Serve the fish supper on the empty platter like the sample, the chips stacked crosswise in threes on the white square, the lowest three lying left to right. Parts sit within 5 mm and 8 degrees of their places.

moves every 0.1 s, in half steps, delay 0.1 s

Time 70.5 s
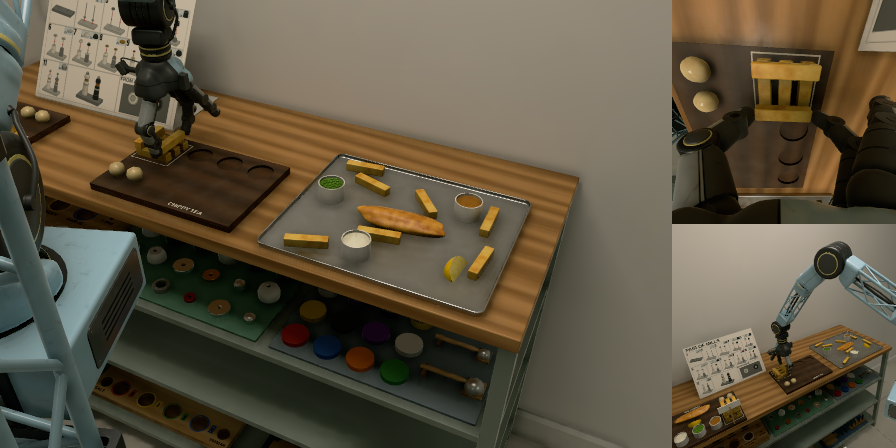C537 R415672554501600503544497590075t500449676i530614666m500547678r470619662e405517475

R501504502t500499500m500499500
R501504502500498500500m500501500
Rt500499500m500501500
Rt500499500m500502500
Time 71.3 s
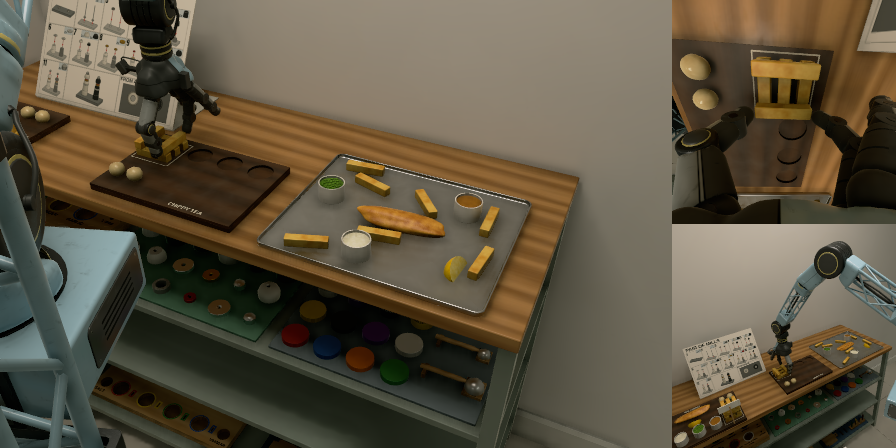C537 R416670554501600503543497590082t500445676i530614666m500550678r470619662e406516475

R570442475i500507494r500504496
R601452464i500508493r500505496
R616466457i500507494r500505496
R624478452i500505496
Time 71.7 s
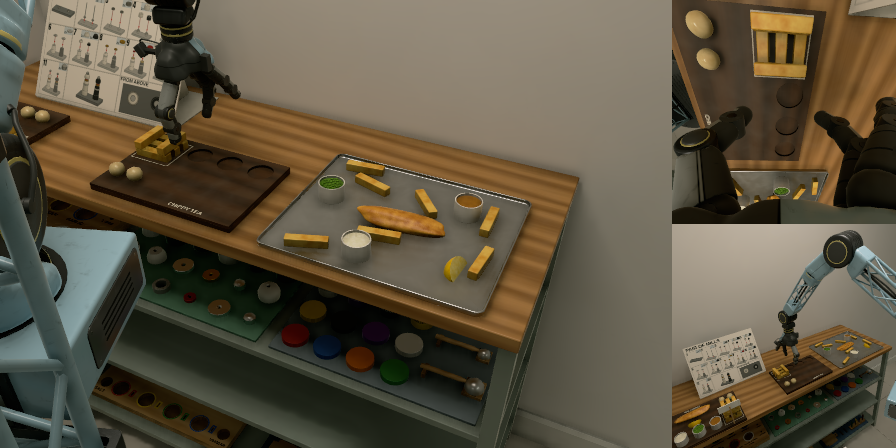C537 R431659548501600503543497590086t500444676i530620661m500553678r470623659e412508468

R625484453e559482478
R625490453i500501499e559488480
R624492456e564492481
R626496455
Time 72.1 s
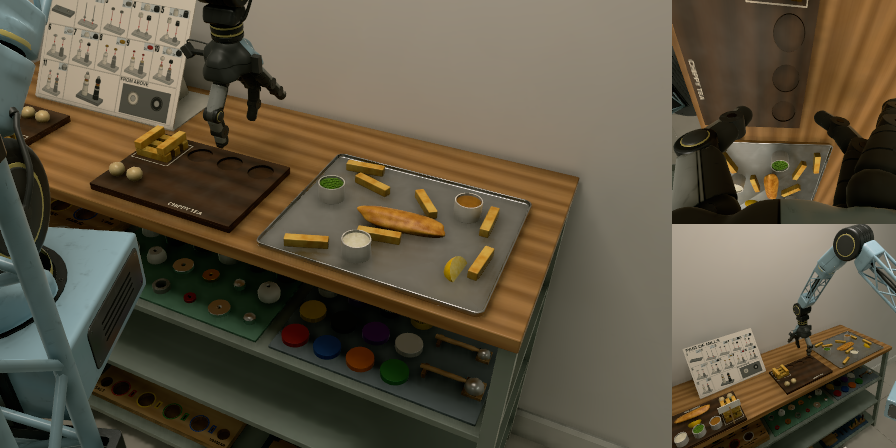C537 R455657539501600503542497590086t500444676i530624658m500553678r470625657e425504463

R628498454i500501499
R627500452
R625498453
R625500453
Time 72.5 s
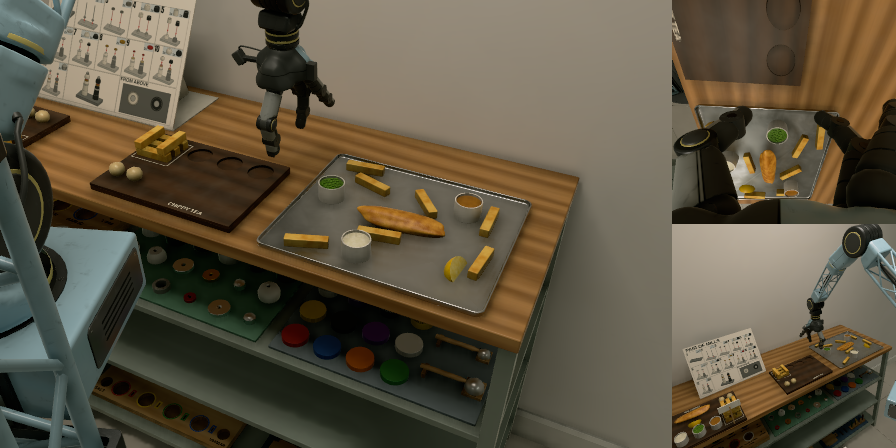C537 R481656530501600503542497590086t500444676i530624657m500553678r470624657e440503459

R625500454
R625500453
R626498455
R625500453
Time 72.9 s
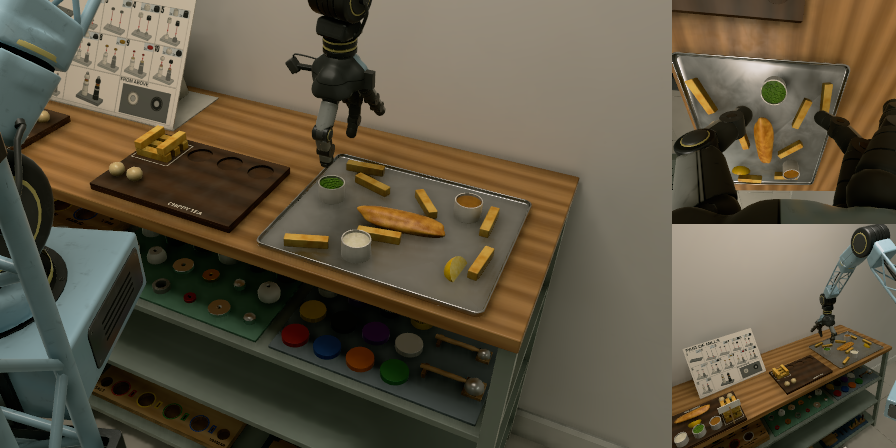C537 R506656521501600503543497590086t500444676i530624657m500553678r470624657e454505455

R625502453
R625504453
R625506453
R625510453
